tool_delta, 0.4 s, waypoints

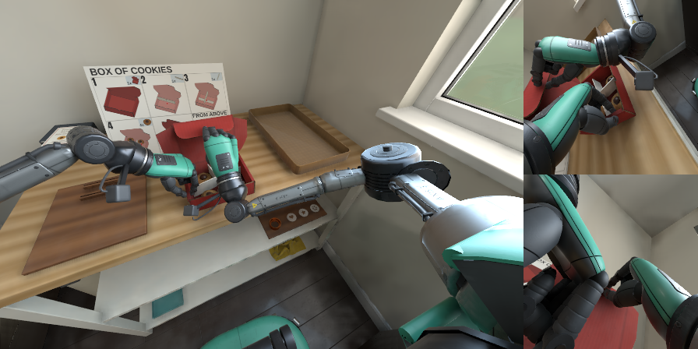R -135 261 410, -42 6 91, -2 -100 5, 0, tips 15 40 124, 16 57 127, 7 45 62, -10 43 56, -22 42 51. L -182 374 300, -3 99 10, -86 2 -51, 0, tips 16 -38 124, 18 -56 126, 6 -45 62, -10 -43 56, -22 -42 50. Base. Camera 431, 3 70 71, 100 -5 0

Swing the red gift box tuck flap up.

R499506499517499499501t500502500i501496499m500500500r500500500l500500500 L501500495500500500500t500498499i500503499m500500500r500501500l500500500 B500500500
